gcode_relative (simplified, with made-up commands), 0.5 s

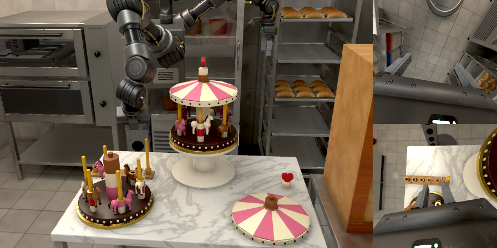R -52 -594 206, -8 49 -87, 99 14 -1, 30. L 527 -25 362, 0 0 -100, 0 100 0, 110. Base. Camera 137 -1786 755, 0 92 -40, 100 -1 -2

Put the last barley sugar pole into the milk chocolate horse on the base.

T1 G91 G1 X28.6 Y25.7 Z-12.0 A-0.2 B0.3 C-6.7 S30.3
